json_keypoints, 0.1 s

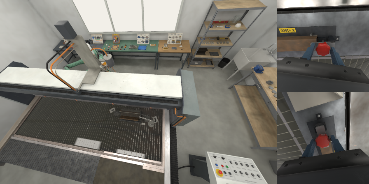R 669 -523 101, 0 0 -100, -87 49 0, 52. L 816 -258 100, 0 0 -100, 69 72 0, 52. Base. Camera 2764 632 1934, -49 10 -86, 35 93 -9
{"right": {"points": [668.9, -522.5, 221.0, 700.1, -540.6, 101.0, 637.3, -505.0, 100.9]}, "left": {"points": [815.3, -258.0, 220.0, 840.6, -232.0, 100.0, 790.5, -284.0, 99.9]}, "base": [0.0, 0.0, 0.000]}

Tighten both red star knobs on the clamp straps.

{"right": {"points": [669.2, -523.1, 220.3, 705.1, -524.6, 100.3, 633.0, -522.1, 100.4]}, "left": {"points": [815.7, -258.2, 219.6, 826.1, -223.2, 99.8, 805.4, -292.4, 99.5]}, "base": [-0.1, 0.0, 0.000]}
